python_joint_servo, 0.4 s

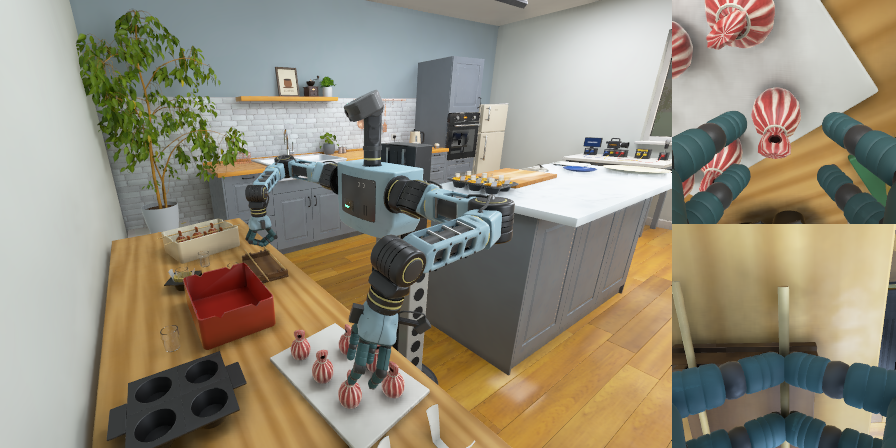R joints 114 76 -122 126 -90 80 53, 379 -288 45, 0 0 -100, -100 7 0, 0, tips 19 -6 109, 19 6 109, -19 6 109, -19 -6 108. L joints 122 82 -123 82 -77 77 54, 483 508 102, 22 -14 -97, 55 83 0, 43, tips 19 30 131, 19 -29 131, -19 -29 131, -19 29 131. Torso joints 630. Base. Camera 773 888 540, -51 -80 -32, -84 54 -2
right.servo_j([1.990, 1.320, -2.132, 2.203, -1.580, 1.389, 0.921])
right.gripper.move(0.000)
right.move_thumb(0.019, -0.006, 0.109)
right.move_index(0.019, 0.006, 0.109)
right.move_middle(-0.019, 0.006, 0.109)
right.move_ring(-0.019, -0.006, 0.108)
left.servo_j([2.124, 1.438, -2.140, 1.439, -1.347, 1.341, 0.949])
left.gripper.move(0.043)
left.move_thumb(0.019, 0.030, 0.131)
left.move_index(0.019, -0.029, 0.131)
left.move_middle(-0.019, -0.029, 0.131)
left.move_ring(-0.019, 0.029, 0.131)
torso.move(0.630)
base.move(0.000, 0.000, 0.000)

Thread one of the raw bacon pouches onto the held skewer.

right.servo_j([2.056, 1.281, -2.047, 2.214, -1.469, 1.486, 0.940])
right.move_thumb(0.019, 0.003, 0.101)
right.move_index(0.019, -0.007, 0.098)
right.move_middle(-0.019, -0.008, 0.097)
right.move_ring(-0.019, 0.007, 0.096)
left.servo_j([2.078, 1.422, -2.155, 1.441, -1.330, 1.285, 0.922])
left.move_thumb(0.019, 0.030, 0.130)
